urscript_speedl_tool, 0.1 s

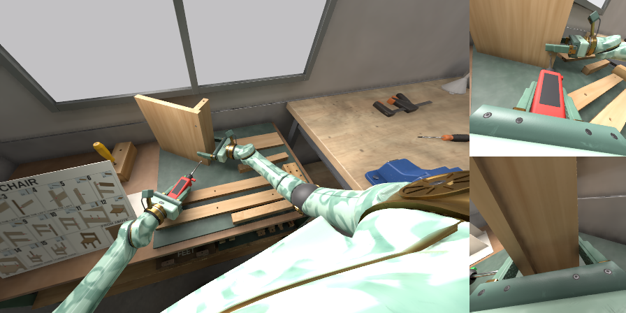R -135 531 502, -91 17 38, 39 0 92, 95. L -205 553 298, 37 32 87, 92 -1 -38, 42. Base. Head -27 50. Camera 625, 0 77 64, 100 0 0

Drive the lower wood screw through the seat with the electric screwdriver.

speedl(in_tool([0.000, 0.000, 0.000, 0.00, 0.00, 0.00]), a=5) # right
rq_move(128) # right
speedl(in_tool([0.000, 0.000, 0.000, 0.00, 0.00, 0.00]), a=5) # left
rq_move(181) # left
set_base([0.000, 0.000, 0.00])
set_head([0.00, 0.00])
